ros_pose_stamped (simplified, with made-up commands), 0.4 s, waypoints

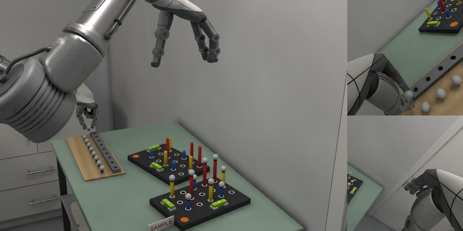R 538 -425 565, 0 0 -100, 100 0 0, 104, tips 9 -10 133, 25 112 135, 7 113 135, -11 113 131. L 529 487 74, 1 0 -100, -99 15 0, 6, tips 16 -34 135, 17 -65 136, 7 -48 72, -11 -44 63. Base. Camera 148 -1282 792, 37 86 -36, 92 -40 0
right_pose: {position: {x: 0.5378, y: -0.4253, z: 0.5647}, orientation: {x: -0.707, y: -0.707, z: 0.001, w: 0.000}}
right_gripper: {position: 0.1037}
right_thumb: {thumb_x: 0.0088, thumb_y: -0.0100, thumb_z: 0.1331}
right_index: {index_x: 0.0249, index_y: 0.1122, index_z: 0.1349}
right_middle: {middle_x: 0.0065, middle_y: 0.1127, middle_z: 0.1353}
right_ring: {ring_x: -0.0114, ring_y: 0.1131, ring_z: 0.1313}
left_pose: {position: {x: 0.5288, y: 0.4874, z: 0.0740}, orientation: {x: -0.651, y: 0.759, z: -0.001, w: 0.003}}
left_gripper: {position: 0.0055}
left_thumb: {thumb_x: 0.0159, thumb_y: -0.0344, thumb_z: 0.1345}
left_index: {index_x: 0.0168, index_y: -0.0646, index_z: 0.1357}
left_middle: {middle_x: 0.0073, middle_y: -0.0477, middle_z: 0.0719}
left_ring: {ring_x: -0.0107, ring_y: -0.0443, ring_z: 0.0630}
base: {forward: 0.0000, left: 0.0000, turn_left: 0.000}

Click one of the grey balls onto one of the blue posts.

right_pose: {position: {x: 0.5388, y: -0.4258, z: 0.5640}, orientation: {x: -0.707, y: -0.707, z: 0.001, w: 0.001}}
left_pose: {position: {x: 0.5786, y: 0.4060, z: 0.0971}, orientation: {x: -0.651, y: 0.759, z: -0.001, w: 0.002}}
left_gripper: {position: 0.0000}
left_thumb: {thumb_x: 0.0170, thumb_y: -0.0467, thumb_z: 0.1308}
left_index: {index_x: 0.0188, index_y: -0.0518, index_z: 0.1316}
left_middle: {middle_x: 0.0073, middle_y: -0.0482, middle_z: 0.0680}
left_ring: {ring_x: -0.0107, ring_y: -0.0461, ring_z: 0.0605}
